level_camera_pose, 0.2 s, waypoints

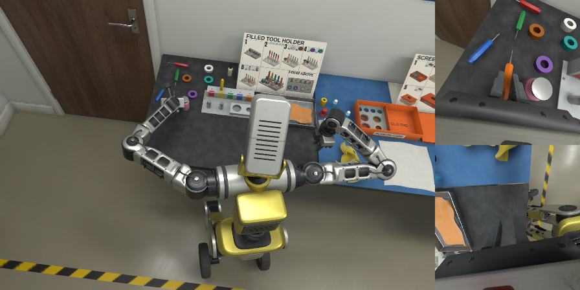R 510 1205 700, 0 100 0, 7 0 -100, 25. L -145 1341 1017, -4 74 67, 100 0 6, 17. Base. Camera 1387, 5 87 49, 100 -6 0
R627801425500600500507500400025 L464835504496574567600500506017 B500500500

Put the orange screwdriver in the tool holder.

L464828504496574567600501506000
